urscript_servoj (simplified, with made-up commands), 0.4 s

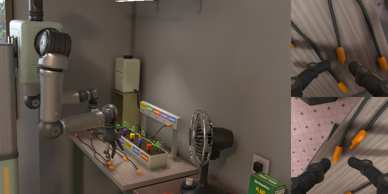R joints -9 2 -12 107 -36 -99 8, 377 -146 64, 1 -10 -99, 76 64 -6, 25, tips 0 -22 145, 23 102 129, 0 20 146, -23 103 129. L joints -2 5 2 99 -2 -97 -34, 449 294 64, -1 8 -100, -83 56 5, 25, tips 0 22 145, 23 -103 129, 0 -21 147, -23 -102 129. Torso joints 917. Base. Camera -318 -1597 751, 51 83 -22, 86 -51 5
right: servoj([-0.1614, 0.0386, -0.2119, 1.8617, -0.6259, -1.7358, 0.1323])
right: rq_move(205)
right: set_thumb([0.000, -0.022, 0.145])
right: set_index([0.023, 0.102, 0.129])
right: set_middle([0.000, 0.020, 0.146])
right: set_ring([-0.023, 0.103, 0.129])
left: servoj([-0.0377, 0.0794, 0.0407, 1.7252, -0.0364, -1.6913, -0.5966])
left: rq_move(204)
left: set_thumb([0.000, 0.022, 0.145])
left: set_index([0.023, -0.103, 0.129])
left: set_middle([0.000, -0.021, 0.147])
left: set_ring([-0.023, -0.102, 0.129])
set_torso([0.917])
set_base([0.000, 0.000, 0.0000])

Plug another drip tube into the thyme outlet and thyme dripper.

right: servoj([-0.1520, 0.0273, -0.2014, 1.8361, -0.6162, -1.7413, 0.1291])
right: rq_move(204)
right: set_middle([0.000, 0.021, 0.146])
left: servoj([-0.0260, 0.0899, 0.0314, 1.6981, -0.0451, -1.6897, -0.6031])
left: set_ring([-0.023, -0.102, 0.130])
set_base([0.000, 0.000, 0.0001])
